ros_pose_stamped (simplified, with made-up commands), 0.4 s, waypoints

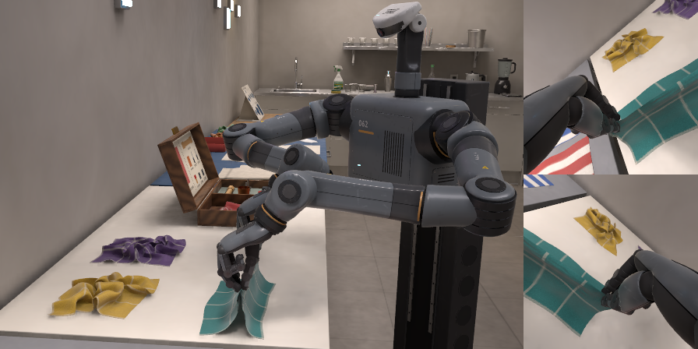R 482 -29 955, 2 1 -100, 82 -57 1, 0, tips 17 37 124, 24 51 125, 6 51 125, -14 43 56. L 626 159 956, -1 -1 -100, -81 58 0, 0, tips 16 -37 125, 24 -51 125, 6 -49 125, -14 -43 56. Base. Camera 1170 1134 1415, -51 -83 -21, -86 52 1
right_pose: {position: {x: 0.4823, y: -0.0289, z: 0.9553}, orientation: {x: -0.886, y: -0.463, z: -0.010, w: 0.002}}
right_gripper: {position: 0.0000}
right_thumb: {thumb_x: 0.0167, thumb_y: 0.0371, thumb_z: 0.1244}
right_index: {index_x: 0.0238, index_y: 0.0514, index_z: 0.1252}
right_middle: {middle_x: 0.0056, middle_y: 0.0508, middle_z: 0.1248}
right_ring: {ring_x: -0.0135, ring_y: 0.0425, ring_z: 0.0562}
left_pose: {position: {x: 0.6263, y: 0.1591, z: 0.9558}, orientation: {x: 0.457, y: -0.889, z: 0.003, w: 0.007}}
left_gripper: {position: 0.0000}
left_thumb: {thumb_x: 0.0156, thumb_y: -0.0366, thumb_z: 0.1251}
left_index: {index_x: 0.0238, index_y: -0.0508, index_z: 0.1250}
left_middle: {middle_x: 0.0056, middle_y: -0.0488, middle_z: 0.1251}
left_ring: {ring_x: -0.0136, ring_y: -0.0429, ring_z: 0.0562}
base: {forward: 0.0000, left: 0.0000, turn_left: 0.000}

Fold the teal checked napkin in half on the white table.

right_pose: {position: {x: 0.4726, y: -0.0454, z: 0.9841}, orientation: {x: -0.853, y: -0.522, z: -0.008, w: 0.001}}
right_thumb: {thumb_x: 0.0205, thumb_y: 0.0669, thumb_z: 0.1116}
right_index: {index_x: 0.0227, index_y: 0.0344, index_z: 0.1175}
right_middle: {middle_x: 0.0056, middle_y: 0.0379, middle_z: 0.1170}
right_ring: {ring_x: -0.0134, ring_y: 0.0426, ring_z: 0.0561}
left_pose: {position: {x: 0.5890, y: 0.1596, z: 0.9851}, orientation: {x: 0.513, y: -0.858, z: 0.005, w: 0.006}}
left_gripper: {position: 0.0001}
left_thumb: {thumb_x: 0.0200, thumb_y: -0.0689, thumb_z: 0.1114}
left_index: {index_x: 0.0229, index_y: -0.0346, index_z: 0.1186}
left_middle: {middle_x: 0.0056, middle_y: -0.0358, middle_z: 0.1176}
left_ring: {ring_x: -0.0134, ring_y: -0.0424, ring_z: 0.0562}
